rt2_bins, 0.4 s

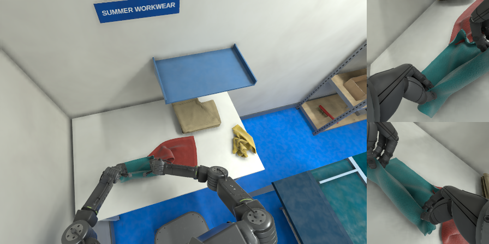R 516 25 49, -24 18 -95, 96 -10 -26, 2, tips 13 31 105, 18 44 106, 3 46 105, -11 40 102, -23 41 92. L 562 178 57, -28 0 -96, -93 26 27, 5, tips 14 -26 106, 18 -44 106, 4 -43 106, -11 -39 102, -23 -40 92. Base. Camera 213 36 1214, 40 -25 -88, -43 -90 6

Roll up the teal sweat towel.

0 147 125 120 130 135 129 254 128 128 128 128 128 128 128 128 128 128 128 128 128 128 128 145 125 117 129 133 128 254 128 128 128 128 128 128 128 128 128 128 128 128 128 128 128 128 128 128
